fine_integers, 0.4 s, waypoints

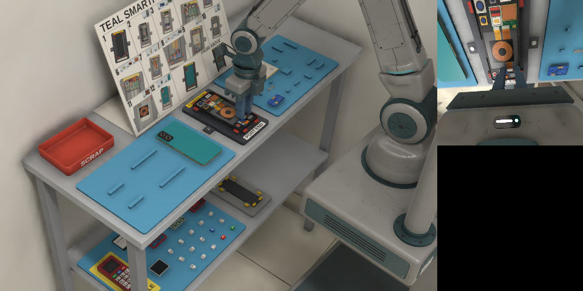R 440 110 42, -2 1 -100, 7 -100 -1, 19. Base. Camera -347 1124 1134, 47 -55 -69, -74 -67 4
44028,10968,4211,-31305,-1100,320,1912,0,0,0

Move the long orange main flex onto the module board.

44274,10989,3368,-31408,-1074,64,1912,-17,0,1
